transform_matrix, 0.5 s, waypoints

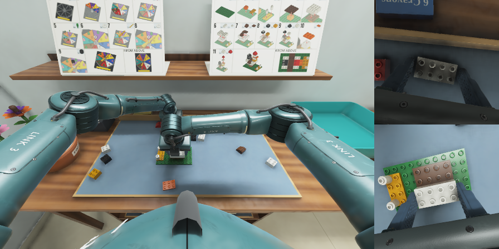R 433 42 61, 26 -1 -96, -1 -100 1, 62. L 661 77 33, 43 -5 -90, -13 -99 0, 73. Base. Head 0 42. Camera 113 0 510, 74 0 -67, 0 -100 0
right matrix: 0.964 -0.006 0.264 0.433 -0.003 -1.000 -0.010 0.042 0.264 0.008 -0.964 0.061; gripper: 0.062
left matrix: 0.895 -0.126 0.428 0.661 -0.116 -0.992 -0.050 0.077 0.431 -0.005 -0.903 0.033; gripper: 0.073
base: 0.000 0.000 0.000
head: 0.000 0.732

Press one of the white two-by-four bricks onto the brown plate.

right matrix: 0.964 -0.010 0.265 0.433 -0.007 -1.000 -0.011 0.042 0.265 0.008 -0.964 0.061; gripper: 0.073
left matrix: 0.895 -0.126 0.428 0.661 -0.116 -0.992 -0.050 0.077 0.431 -0.005 -0.903 0.031; gripper: 0.033
head: 0.002 0.732
